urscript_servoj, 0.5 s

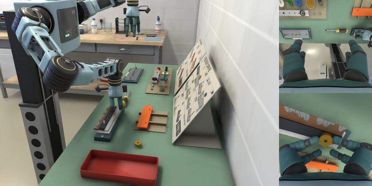R joints 55 39 -88 113 -123 83 147, 358 -105 43, 0 0 -100, -32 95 0, 24, tips 19 -20 109, 19 21 110, -19 18 109, -19 -17 109. L joints 113 59 -91 121 -70 100 -26, 381 200 355, 0 0 -100, 0 -100 0, 112, tips 19 66 131, 19 -66 131, -19 -66 131, -19 66 131. Torso joints 842. Base. Camera 638 -1050 577, -16 90 -41, 98 18 0
servoj([0.9572, 0.6882, -1.5303, 1.9787, -2.1483, 1.4448, 2.5609]) # right
rq_move(199) # right
set_thumb([0.019, -0.020, 0.109]) # right
set_index([0.019, 0.021, 0.110]) # right
set_middle([-0.019, 0.018, 0.109]) # right
set_ring([-0.019, -0.017, 0.109]) # right
servoj([1.9689, 1.0235, -1.5809, 2.1117, -1.2202, 1.7432, -0.4526]) # left
rq_move(0) # left
set_thumb([0.019, 0.066, 0.131]) # left
set_index([0.019, -0.066, 0.131]) # left
set_middle([-0.019, -0.066, 0.131]) # left
set_ring([-0.019, 0.066, 0.131]) # left
set_torso([0.842])
set_base([0.000, 0.000, 0.0000])

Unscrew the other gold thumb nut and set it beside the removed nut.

servoj([1.0930, 0.6562, -1.7027, 2.0160, -2.1098, 1.3725, 1.5254]) # right
rq_move(237) # right
set_thumb([0.019, -0.015, 0.107]) # right
set_index([0.019, 0.015, 0.106]) # right
set_middle([-0.019, 0.015, 0.107]) # right
set_ring([-0.019, -0.013, 0.106]) # right
servoj([1.9685, 1.0244, -1.5812, 2.1140, -1.2209, 1.7423, -0.4515]) # left
set_base([0.000, 0.000, 0.0001])
